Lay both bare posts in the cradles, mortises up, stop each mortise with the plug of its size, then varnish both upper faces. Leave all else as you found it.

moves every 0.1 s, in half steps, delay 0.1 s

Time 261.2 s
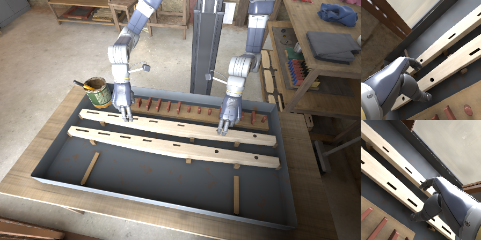C553 R444656381500600509501509400078t515500624i523592626m506594625r490540566l478539560e431625475 L542656364502600510523490597078t515500624i524406625m506407625r490460566l478461560e584638443

R532502530497454497500t500511500i500489500m500488500e491494521 L492502538496518501500t500485500i500512500m500512500
R530498531497454499500t500511500i500488500m500488500 L491500536497518503500t500487500i500512500m500512500
R530498531499454498500t500510500i500489500m500488500 L491500536499518503500t500490500i500512500m500512500
R532500530499452496500t500509500i500488500m500488500 L493500535498518501500t500491500i500511500m500511500
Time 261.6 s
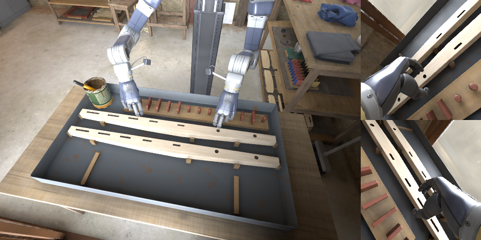C553 R451658388499600507539507408046t515516625i523577626m506576625r490540566l478539560e430625481 L539658373502600506538494592042t515482624i524424626m506424625r490460566l478461560e583640454

R532500530497452497500t500509500i500495500m500495500 L493500535496518501500t500498500i500506500m500505500
R530498531497454497500t500505500i500494500m500495500 L493498535496520501500t500497500i500503500m500503500
R530498531497454499500t500504500 L492498538498520501500t500499500i500502500
R532500530497454499500t500502499i500498499m500498499 L492500538499518503500t501492499i499505499m500505499r500500498l501500498
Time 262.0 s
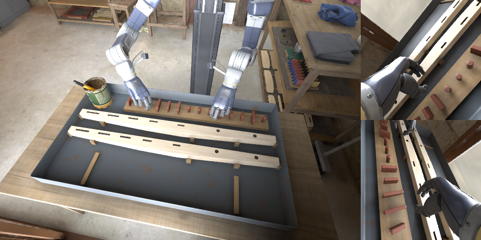C553 R457658393499600504566504425029t515525625i523569626m506568625r490540566l478539560e428624482 L537658379502600504549496587030t515477624i524432626m506432625r490460566l478461560e583641460

R532500530497454497500t501512497i500494498m500494498r500500498l501501498e486488493 L493500535499518503500t500498500i500501500m500501500r500500499l501500500
R529498529499454496500t500504499i500498499m500498499r500499500l501501500 L493500535496518501500i500499500m500499500r500500501
R529500529499454498500t501508498i500495499m500496499r500500498l500501499 L493500535496518501500r500500501l500500501
R529504529497456499500t501511497i499494499m500495498r500500497l500500497 L492504533498516501500
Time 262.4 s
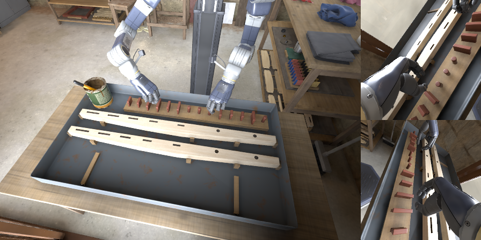C553 R464658400499600502588501453015t515533623i523563624m506563624r490540565l479539559e426622481 L535658387501600502561498579024t515473624i524434625m506434625r490460566l479461559e581641468

R525518524497464499500t500496501i500503501m500503501r500500501l500500501 L494518528498514501500
R518530519499474498500 L496530523499512503500
R511530511499484498500t499490503m500505502r500500502l500500502 L499530513
R506522504r500501501 L500524506500502500500
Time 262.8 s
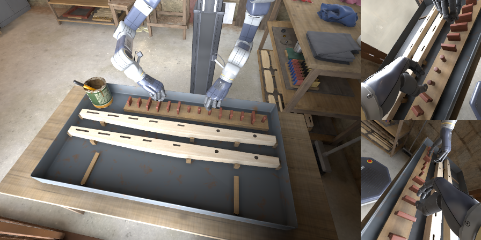C553 R469662405500600500598500480016t516532623i523564625m506564624r490540565l479539559e426621480 L533662393500600500570500572026t515474624i524433625m506432625r490460566l479461560e580640476

R503512503 L501514502
hold
hold
hold
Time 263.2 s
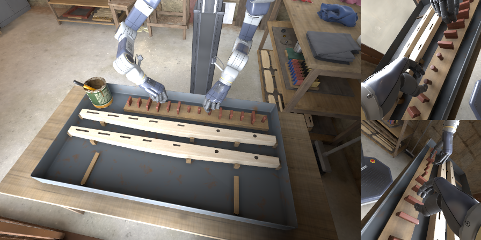C553 R469665405500600500598499483023t515528625i523565625m506565625r490541566l478539559e427622480 L533665394500600500570500571026t515474624i524433625m506432625r490460566l479461560e580639478

R502504499 L501504502
R502510499t500506500i500497500m500496500 L501510502t500495500i500504500m500504500
R501518502i500496500m500495500 L503518501t500494500i500505500m500505500
R501524502t500506500i500496500m500495500 L503524501i500505500
R501522502t500505500i500496500m500495500 L501522502t500495500i500505500m500505500
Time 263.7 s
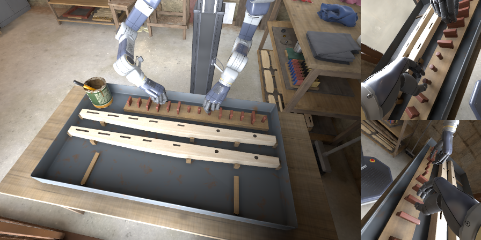C553 R469668405500600500598500482016t515532625i523563625m506562625r490541566l478539559e427623480 L533668394500600500570500571019t515470625i524436625m506436625r490460566l479461560e580639479

R501514502t500505500i500496500m500495500 L501514502t500498500i500502500m500502500
R502506499t500501500i500496500m500499500 Lt500496499i500503499m500502499r500500499l500500499
Rt500502499i501500500m500499499 L501502502t500491497i499504498m500504498r500500497l500500497
R501500502t501508497i500499499m500497498r500500499 Lt501487496i499506498m500506498l501500497
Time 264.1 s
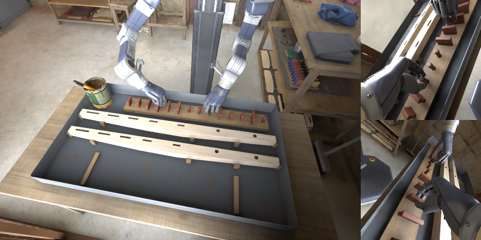C553 R469671405501600500598499482009t515535625i523559626m507559626r490541566l478539559e429624481 L533671394500600500570500571012t515467624i524440625m506439625r490460566l479461560e580639480

Rt501513496i499496499m499494498r500500497l501500497 L503498501t501489496r500500497
R501490502t501514495i499494498m499493497e492492497 L503490501r500500497l501499497
R501478502t501513496r500500497 L501478502t501490497
R501454502r500500497l501500498 L500456500i499506498r500500497l500500498
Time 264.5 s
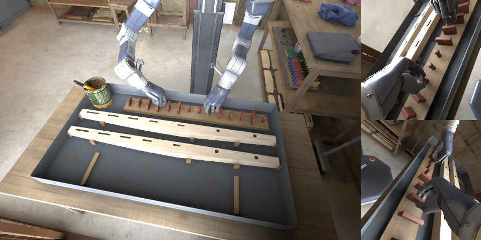C553 R469671405500600500598500482008t515537624i524559625m506559625r490540564l479539557e428623481 L533670394500600500570500571009t515464623i524441625m506440625r490460562l479461556e580639480

R500434500l500500498 L502436499r500500497l500500498
R493434499500504500500r500500497l500500498 L504434499
R480446497500512500500r500500497l500500498 L504446494r500499498l500499498
R454466493500526500500 L504466483
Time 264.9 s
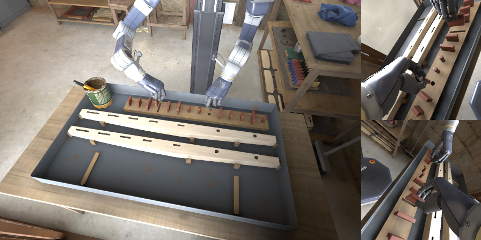C553 R468658405500600500598500481007t515536624i524559625m506559625r490540561l479540555e425620479 L534659394500600500570500571009t515465624i524441625m506440625r490460559l479460553e581640474

R433486488500540500500r500501497l500501498e495494530 L505486474
R416496484500550500500 L509496468r500499499l500499499
R406498482500554500500 L510498466
R404500483500556500500r499501499l500501499 L511500463
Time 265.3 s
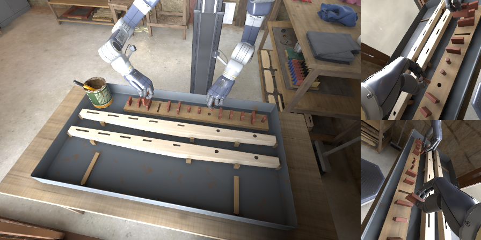C553 R454654402500600500589499454007t515536624i524559625m506559625r490541557l479540552e424619485 L534654388500600500570500571009t515465624i524441625m506440625r490459557l478459552e582641466

R404500483501556502500 L508500462r499499499
R402498481501556502500e500496515 L509500464
R402498481501556502500i498494498r500502499e496494510 L511498463498500501500
R403498483498556501500e496496506 L511498463
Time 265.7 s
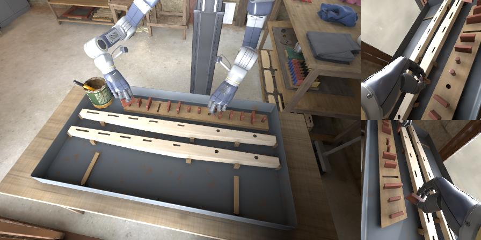C553 R432654397501600500561500421007t515536624i524559625m506559625r490542556l478541551e425620490 L536654380500600501570500571009t515465624i524441625m506440625r490458556l478458551e583641457

R404498483498556501500 L509500464
R404498483501558502500 L509500464
R406498482501556502500 L509498464
R413498481499552503500 L510498466
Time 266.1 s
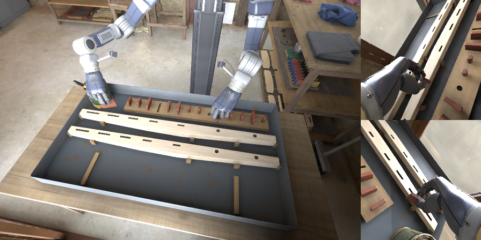C553 R410654393501600500521500402007t515537624i523559625m506559625r490543556l478541551e424619490 L538654371500600500571500571009t515465624i524441625m506440625r490458556l478458551e584640450

R423498486499546503500e488488486 L508498471
R446498489500532500500 L507500480
R467498494500520500500 L504500490
R488498498499510503500 L503498497
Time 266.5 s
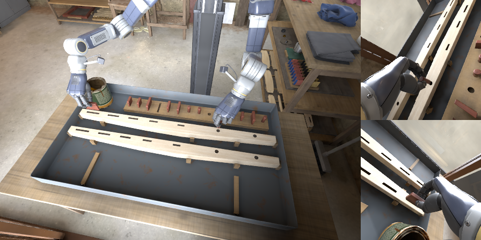C553 R392654390501600500487500401007t515537624i523559625m506559625r490543556l478541551e421616487 L539654364500600500571500571009t515465624i524441625m506440625r490458556l478458551e585638444

hold
hold
R503498501
hold
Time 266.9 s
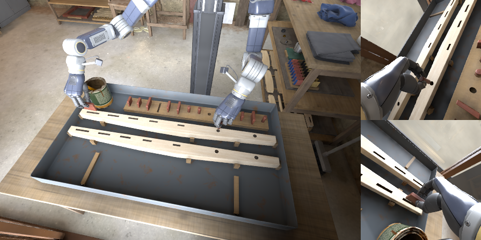C553 R391654389500600500483500402007t515537624i523559625m506559625r490543556l478541551e421617486 L539654364500600500570500571009t515465624i524441625m506440625r490458556l478458551e585638444

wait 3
Lm500506497r500499499
hold
R503498501
hold
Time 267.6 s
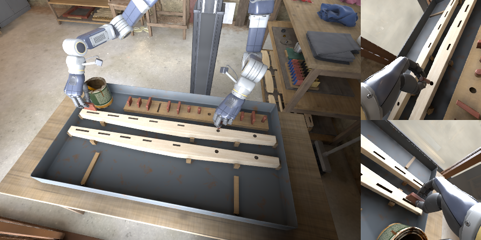C553 R391654389500600500483500401007t515537624i523559625m506559625r490543556l478541551e421616486 L539654364500600500570500571009t515465624i524441625m506440625r490457556l478458551e585638444

hold
R505502502498498501500 L505504502
R505508502498496501500 L505508502497500503500
R503514503498494501500 L505516502
R503518501496494501500 L505520502496500501500
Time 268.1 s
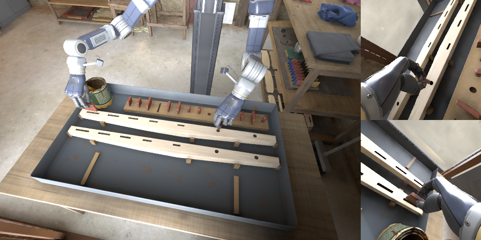C553 R391655389500600499484499401007t515537624i523559625m506559625r490543556l478541551e422617487 L540655364499600499570501571009t516465624i524441625m506440625r490457556l478458551e585639445

R503518501 L503520503
R503516501 L503516501
R503512501 L501514502
R503510501t500512496 L501512502
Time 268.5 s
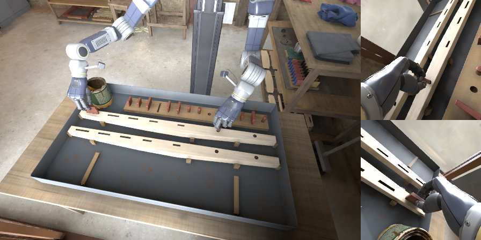C553 R391660389499600498487497401007t515537624i523559625m506559625r490543556l478541551e424619487 L540659364498600498570503571009t516465624i524441625m506440625r490457556l478458551e584639448

R503508503 L501508504
R503508501 L503510501
hold
hold
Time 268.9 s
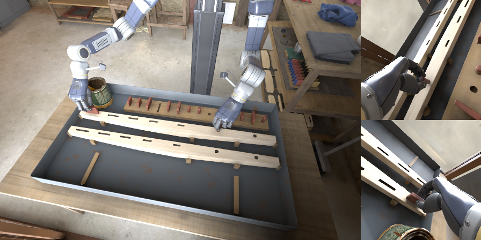C553 R391661389499600497487497401007t515537624i523559625m506559625r490543556l478541551e424619487 L540661364498600497570503571009t516465624i524442625m506441624r490457556l478458551e584639449

hold
hold
R501506504t502521492i499489496m500490496r500499501 Lt500495498i499502499m500502499
R501510504t504532485i498483493m499484493 L501500502t500501500i500501500m500501500
R501518504t504534483i497482492m499483492 L501492502t500502500i500499500m500499500
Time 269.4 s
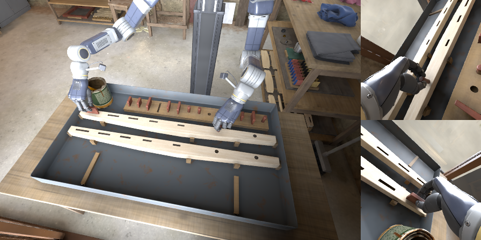C553 R391661389499600497487497401007t515537624i523559625m506558625r490543556l478541551e424620487 L540661364498600497570503571009t516465624i524442625m506440624r490457556l478458551e584639449

R503528503r500501499 L500482500t500503500i500497500m500497500
R503532503 L495474493t500503500i500496500m500496500
R501532504 L488474487t500503500i500496500
R501526504 L484484483i500497500r500500501e509494468
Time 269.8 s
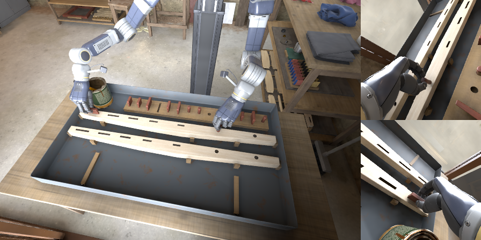C553 R391665389499600497487497401006t514537624i521559625m505558625r490543556l478541551e426621487 L540658363498600497570503571016t515469624i524439625m506437624r490457556l478458551e584639447

R502522506t506534482i499484493m500484491 L482496483t500502500i500498500m500499500r500503503l500501504
R501524504 L489510489t500502500i500498500m500498500r500502506l500501503
L497520497r500501504l501502506
L501526502r500500503l501501504
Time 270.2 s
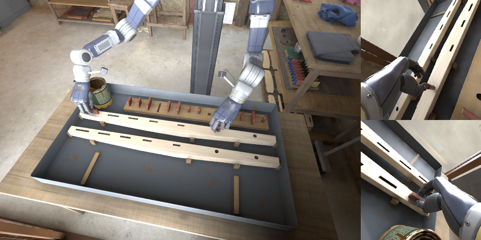C553 R391666389498600496487496401005t515538624i522559625m506558624r490543556l478541551e426621487 L537657360498600498570503571021t515471624i524435625m506435625r490460559l478459554e585638442

L501532504t499502501r500500502l501501503
L501532504t499503501r500500502l500500502
L501530504t498504501r500500502
L501522502t498505501r500500502
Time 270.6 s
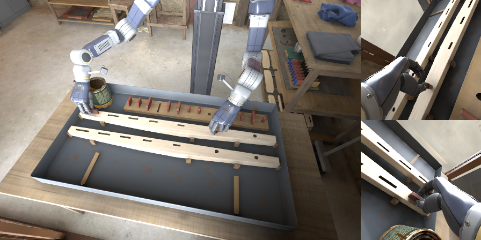C553 R391666389498600496487496401005t515538624i522559625m506558624r490543556l478541551e426621486 L537661360498600497570503571021t516470624i524434625m506434625r490460563l479461558e585639444

hold
Lt498506502
Lt498507502
Rt503526488i499487495m499487494 Lt498509502i500498500m500499500r500500501
R503518503t501509497i500496499m500495498 L503518501
R503512503t500499500i500501500m500501500e496496501 L503514501t497510503
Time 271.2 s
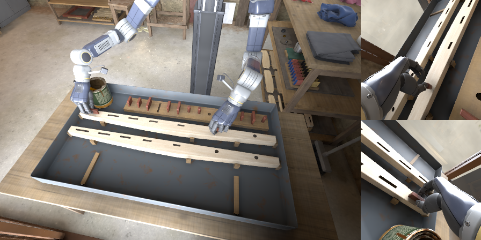C553 R391666390498600496487496401006t515538623i522559625m506558624r490543556l478541551e426621486 L537661360498600497570503571021t516470623i524434625m506434625r490460565l478461559e585639444

R505494502t500498500i499502500m500502500 L503498501t497511503
R508466503502498499500t500497500i499503500m500502500 L503484503
R524452505500490500500t500496500i500503500m500503500 L503480503
R545456510500480500500t500493500i501504500m500504500r500498503l500499502 L504484505t501497499
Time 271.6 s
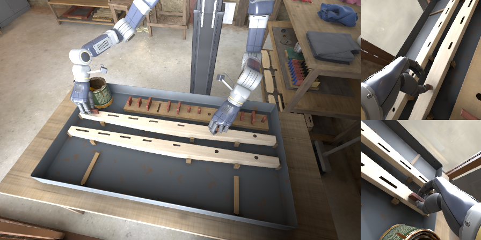C553 R391664390499600498488498401011t515535624i521562625m507561625r490543556l478541551e425620487 L536660360499600498571502571031t513479626i524433625m506433625r490460566l478461559e585639444

R572476514500466500500i502502500l501498505 Lt502494498l501500501
R597492515500452500500r500498507l500499504e508504514 Lt502494498
R612500515502446499500r500500504e507504512
R617500517502444499500r500500503l500500502e509506507
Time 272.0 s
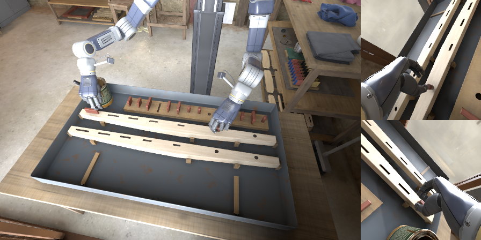C553 R407658392500600497513498401021t515529624i523565625m507565625r490541560l478540555e426621490 L537658361498600498570503571027t515475625i524433625m506433625r490460566l479461560e585638443

R620500518502444499500r500500502e507506501
R620500518500444500500t500500501e504504494
R620500518500442500500r500500502l500500502
R620498518502442499500r500500502
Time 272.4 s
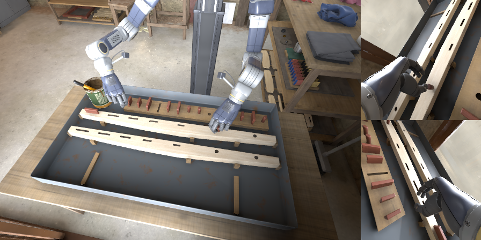C553 R433658396500600498553498415022t515528624i523565625m507565625r490541564l478540557e428622491 L537658360498600498570503571026t515474624i524433625m506433625r490460566l479461560e585638443

R620500518502444499500
R620500518502444499500r500499501l501500501e489496463
R617500517502444499500
R611502518500446500500
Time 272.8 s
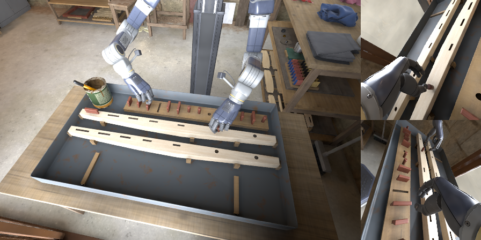C553 R459658399500600499584499446022t515528625i523565625m507565625r490541566l478540559e427622485 L537658360498600498570503571026t515474624i524433625m506433625r490460566l479461560e585638443

R595516516500454500500
R572530512500466500500
R542532507500480500500 L501498502
R519524503500492500500
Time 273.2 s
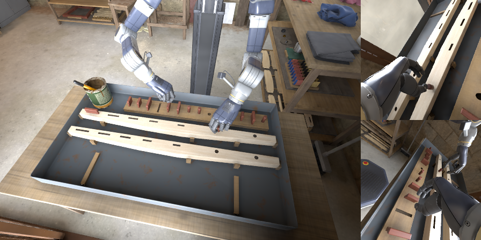C553 R480662402500600500598500479022t515528625i523565625m507565625r490540566l479540559e427623475 L537658360498600498570503571026t515474624i524433625m506433625r490460566l479461560e585638443

R506514504
hold
hold
R500498500
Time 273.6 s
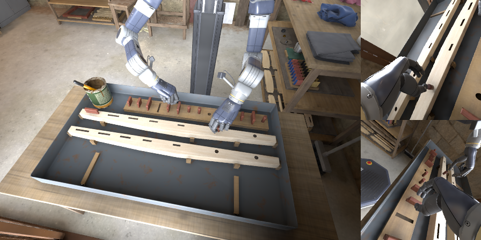C553 R482665403500600500599500483022t515528625i523565625m507565625r490540566l479540559e429624474 L537658360498600498570503571026t515474624i524433625m506433625r490460566l479461560e585638443

hold
R500504500
R501510502t500505500i500497501m500497501
R501518502t500506500i500496501m500496501
R498524501t500506500i500495500m500495500
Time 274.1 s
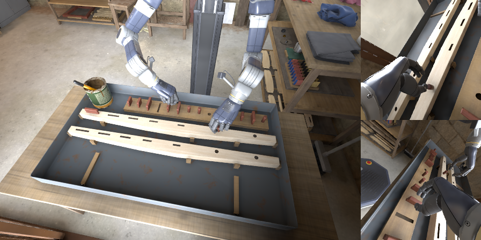C553 R482666403500600500599500483020t515529625i523565625m507565625r490540566l479540559e429624475 L537658360498600498570503571026t515474624i524433625m506433625r490460566l479461560e585638443

R498522501t500506500i500493500m500494500
R501516502t500506500i500493500m500494500
Rt500502499i500497499m500499499
R501502502t501507497i500497498m499498498
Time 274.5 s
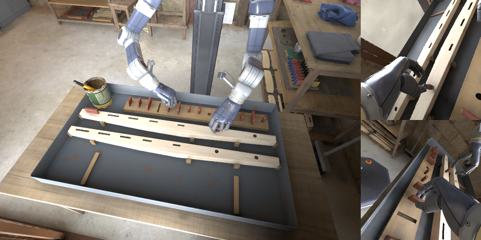C553 R482671402500600500598500483009t515535625i524559627m507559626r490540566l479540559e430625475 L537658360498600498570503571026t515474624i524433625m506433625r490460566l479461560e585638443

Rt502513495i499496497m499497497r500500497l500500498
R501498502t502515495i499494498m499494498
R501490502m500494498r500500497l501500497e491494495
R501478502t502513496r500500497
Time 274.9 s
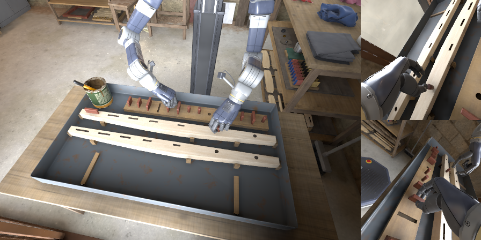C553 R482671403500600500598500483008t515536624i524559625m506559625r490540564l479540558e430625476 L537658360498600498570503571026t515474624i524433625m506433625r490460566l479461560e585638443

R501454502i498493497r500500497l501500498
R500436500r500500497l500500498
R496436495500506500500
R488446487500514500500i499493498r500500497l500500498
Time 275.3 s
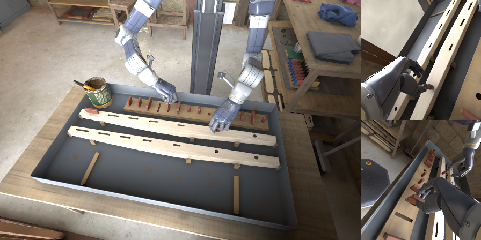C553 R482662402500600500598500483007t515536624i523559625m506559625r491540561l479540555e427623474 L537658360498600498570503571026t515474624i524433625m506433625r490460566l479461560e585638443

R474466474500526500500
R460486460500538500500r500501498l500501498
R452496450500548500500e498498505
R447498444500554500500e499498503
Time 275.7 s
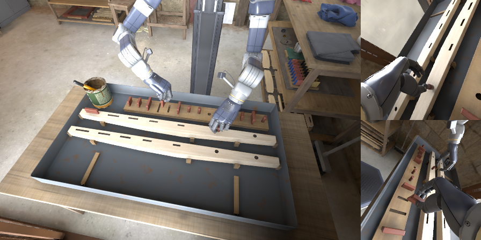C553 R476654396500600500593500464007t515536624i524559626m506559625r491540558l479540553e426621473 L537658360498600498570503571026t515474624i524433625m506433625r490460566l479461560e585638443

R444498441500558500500r499501499l500501499e502502499
R444500443500558500500e504504494
R446500442498556501500e504502490
R446498442498556501500r500502499
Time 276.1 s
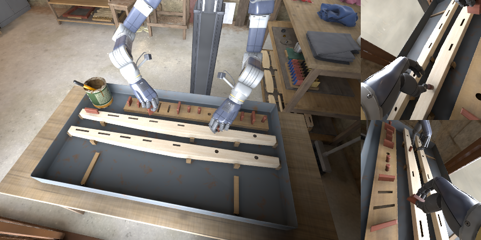C553 R464654383500600501569500428007t515536624i524559626m506559625r490541557l478541551e426621472 L537658360498600498570503571026t515474624i524433625m506433625r490460566l479461560e585638443

R444498443498556501500
R446498442498556501500
R446498442499558503500
R446500442499556503500
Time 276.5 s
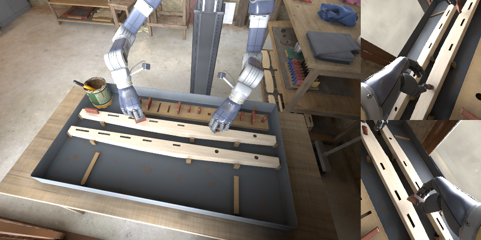C553 R451654370501600500532500405007t515536624i524559626m506559625r490543556l478542551e427621468 L537658360498600497570503571026t515474624i524433625m506433625r490460566l479461560e585638443

R450498445498552501500e501488459
R455498453498546501500e499486460
R468498468499534503500
R481498480501520502500
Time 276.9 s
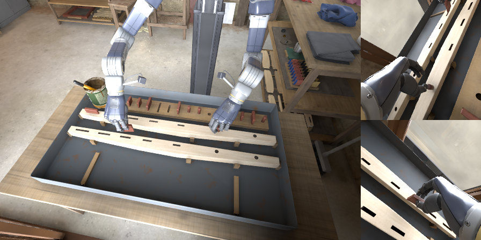C553 R440654358501600500493500400007t515536624i524559626m506559625r490543556l478542551e427619459 L537658360498600498570503571026t515474624i524433625m506433625r490460566l479461560e585638443

R493498492500510500500
hold
hold
hold
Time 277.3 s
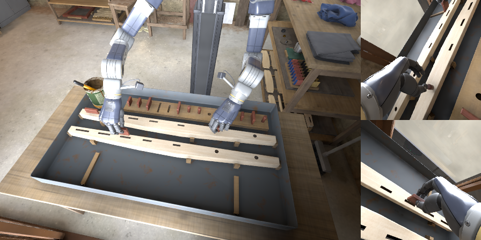C553 R437654355500600500483500402007t515536624i524559626m506559625r490543556l478542551e428618457 L537658360498600498570503571026t515474624i524433625m506433625r490460566l479461560e585638443

hold
hold
R503502501497500503500
R503508503495500504500
R501516504495500504500
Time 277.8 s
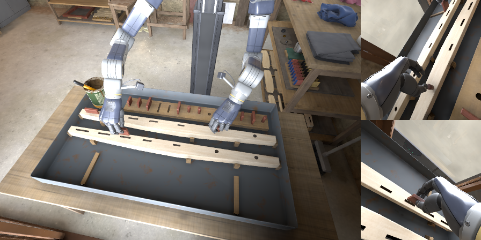C553 R437654355499600499483499401007t515536624i524559626m506559625r490543556l478542551e428619457 L537658360498600498570503571026t515474624i524433625m506433625r490460566l479461560e585638443

R501520504498500505500
R501520502
R503516501498500501500
R501512502
